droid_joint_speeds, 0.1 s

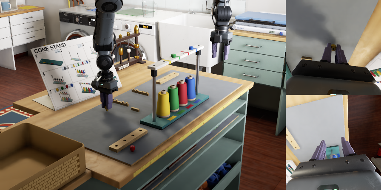R joints 62 76 -123 128 -39 -38 35, 182 -339 187, 0 0 -100, -100 0 0, 51. L joints 62 15 -125 55 -41 -1 48, 469 182 40, 0 -1 -100, 100 0 0, 18. Torso joints 712. Base. Camera -615 1397 742, 55 -75 -37, -81 -59 -1

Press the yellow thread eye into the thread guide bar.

[-0.01, 0.01, -0.01, 0.01, 0.01, 0.00, -0.02, 0.46, 0.38, 0.46, 0.18, 1.14, -0.32, -0.45, 0.32, 1.00, 0.000, 0.000, 0.000, 0.00]
